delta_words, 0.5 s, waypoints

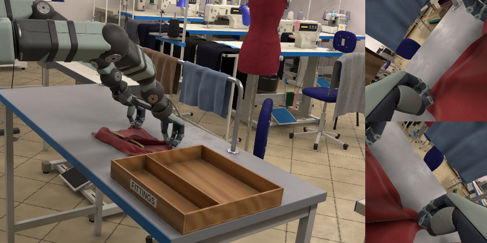R 7 510 1404, 0 100 0, 75 0 66, 0, tips 13 37 102, 18 48 105, 3 46 104, -11 43 102. L -117 517 1556, 0 100 -1, -82 -1 -57, 0, tips 13 -38 101, 17 -48 104, 4 -46 103, -10 -45 102. Base. Camera 1354, 3 30 95, 100 -9 0

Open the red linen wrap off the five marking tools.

R right 0 open 1t501508497i500494498m500499499r500500500 L right 2 up 4 away 2 tipaway 0 open 14t500512503i500495501m500494502r500492500 B500500500
